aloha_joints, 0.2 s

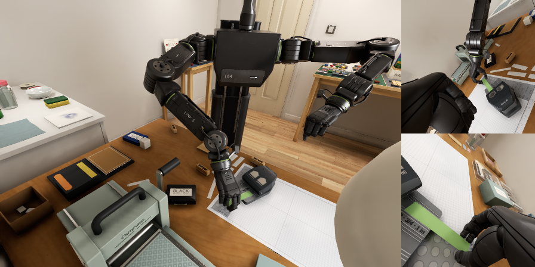R joints 80 29 -112 81 49 -35 55, 602 -91 20, 2 -4 -100, 90 43 0, 19, tips 13 23 104, 20 54 105, 6 54 105, -8 34 54, -18 33 49. L joints 106 64 -118 116 105 -28 -20, 482 158 196, 9 -16 -98, -48 85 -19, 0, tips 18 -37 67, 15 -40 105, 5 -37 63, -9 -34 55, -19 -32 50. Torso joints 687. Base. Camera 999 -198 520, -85 2 -53, 0 100 4
[1.853, 1.112, -2.058, 2.030, 1.841, -0.496, -0.345, 0.00, 0.018, -0.037, 0.067, 0.015, -0.040, 0.105, 0.005, -0.037, 0.063, -0.009, -0.034, 0.055, -0.019, -0.032, 0.050, 1.396, 0.498, -1.963, 1.418, 0.851, -0.611, 0.953, 0.23, 0.013, 0.023, 0.104, 0.020, 0.054, 0.105, 0.006, 0.054, 0.105, -0.008, 0.034, 0.054, -0.018, 0.033, 0.049, 0.687, 0.000, 0.000, 0.000]

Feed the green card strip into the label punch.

[1.823, 0.948, -2.113, 2.010, 1.623, -0.372, -0.078, 0.00, 0.018, -0.037, 0.068, 0.015, -0.040, 0.105, 0.005, -0.037, 0.063, -0.009, -0.034, 0.055, -0.019, -0.032, 0.051, 1.387, 0.487, -1.950, 1.443, 0.814, -0.643, 0.993, 0.18, 0.013, 0.025, 0.105, 0.020, 0.053, 0.105, 0.006, 0.053, 0.105, -0.009, 0.034, 0.055, -0.017, 0.033, 0.049, 0.687, 0.000, 0.000, 0.000]
